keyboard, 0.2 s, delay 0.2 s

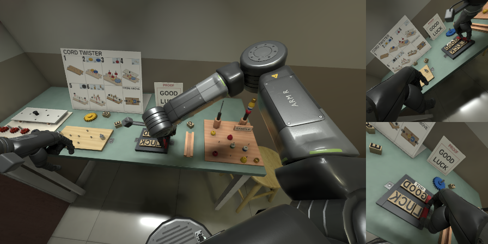R -80 485 343, -3 99 -12, 9 12 99, 14, tips 15 27 124, 15 67 125, 6 45 63, -10 43 56, -22 42 51. L -360 382 203, 0 100 0, -15 0 -99, 24, tips 16 -20 124, 16 -73 125, 6 -43 74, -10 -40 66, -21 -39 59. Base. Head -20 45. Camera 526, 1 73 69, 100 -1 0

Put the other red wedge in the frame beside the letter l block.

R> a2 f3 s2 i1 x13
